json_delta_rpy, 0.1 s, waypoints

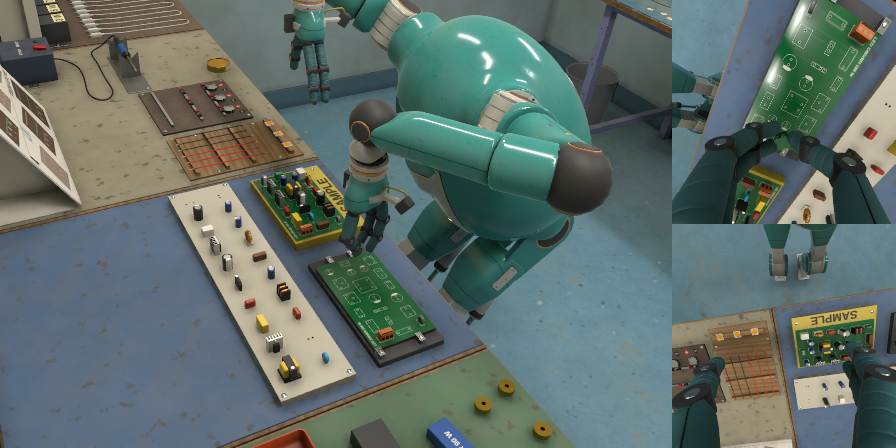R 361 -86 207, 0 0 -100, 0 100 0, 126, tips 0 -75 146, 12 74 147, -12 74 147. L 391 284 82, 0 0 -100, 86 51 0, 8, tips 0 13 145, 12 -11 145, -12 -14 146. Base. Camera 802 1104 834, -32 -72 -61, -93 37 5

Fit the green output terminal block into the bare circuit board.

{"right": {"position": {"x": 0.6, "y": -0.2, "z": -0.2}}, "left": {"position": {"x": 81.8, "y": -10.7, "z": 0.0}, "rotation": {"roll": -0.1, "pitch": 0.2, "yaw": -8.3}, "grip": 0.03, "thumb": {"thumb_x": 0.0, "thumb_y": -1.9, "thumb_z": -0.8}, "index": {"index_x": 0.0, "index_y": -0.1, "index_z": 0.4}, "middle": {"middle_x": 0.0, "middle_y": 2.5, "middle_z": -0.6}}, "base": {"forward": 0.4, "left": 0.4, "turn_left": 0.0}}
